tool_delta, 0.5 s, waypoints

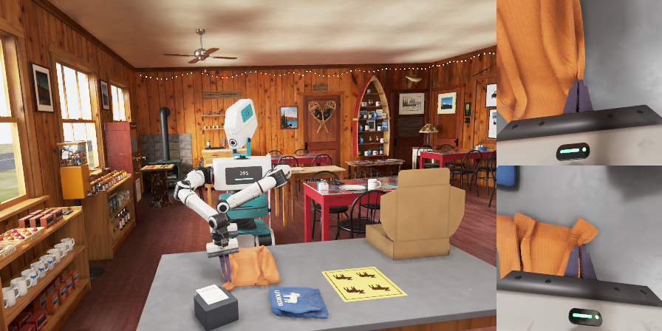R -111 656 1304, 11 99 2, -99 11 -13, 5. L -138 657 1528, 0 100 0, -99 0 -13, 2. Base. Camera 672, 0 13 99, 100 4 0

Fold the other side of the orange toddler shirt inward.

R500496505500500500498 L500495503500500500499 B500500500
